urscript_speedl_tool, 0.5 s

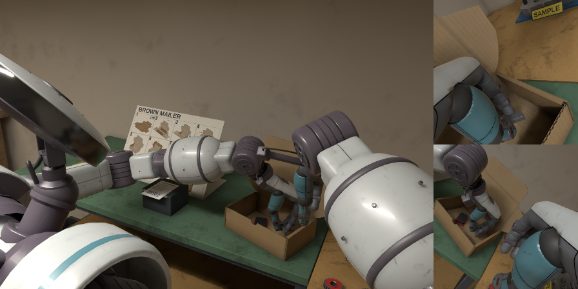R 207 385 667, 4 99 13, 34 -14 93, 36, tips 21 30 153, 30 86 155, 6 86 155. L 219 572 899, 1 100 0, -97 1 -26, 10, tips 21 -40 153, 30 -69 155, 5 -72 154. Base. Camera 1470, 1 34 94, 100 -3 0

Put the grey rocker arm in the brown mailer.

speedl(in_tool([0.000, 0.000, 0.000, 0.00, 0.00, 0.00]), a=5) # right
rq_move(178) # right
set_thumb([0.000, 0.000, 0.000]) # right
set_index([0.000, 0.000, 0.000]) # right
set_middle([0.000, 0.000, 0.000]) # right
speedl(in_tool([0.000, 0.001, 0.058, 0.00, 0.00, 0.00]), a=5) # left
rq_move(254) # left
set_thumb([0.000, 0.000, 0.000]) # left
set_index([0.000, 0.000, 0.000]) # left
set_middle([0.000, 0.000, 0.000]) # left
set_base([0.000, 0.000, 0.000])
